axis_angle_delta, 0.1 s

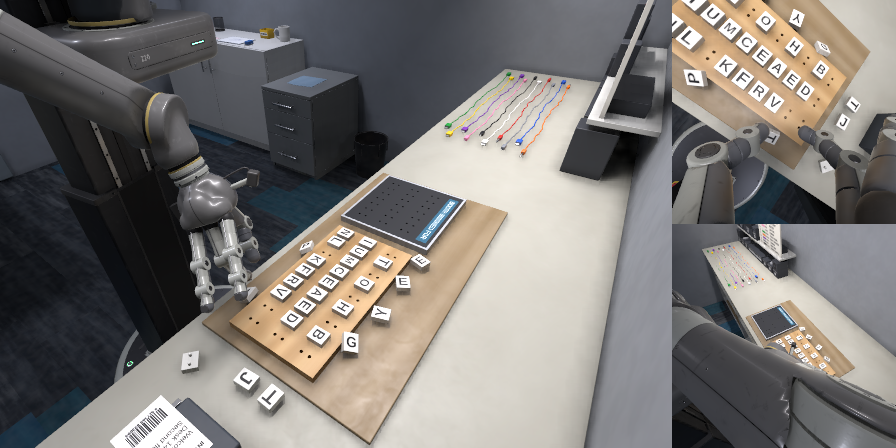R 375 -111 901, 43 1 -90, 41 -89 18, 38, tips 0 -32 176, 30 125 157, 0 30 178, -30 125 157. Camera 755 -492 1373, -36 71 -60, 90 44 -2

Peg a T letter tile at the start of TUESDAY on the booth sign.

position: -1.2 -0.1 -1.1; rotation: 0.46 -0.18 -0.87 8.6; thumb: 0.0 0.0 0.0; index: 0.0 0.0 0.0; middle: 0.0 0.0 0.1; ring: 0.0 0.0 0.0
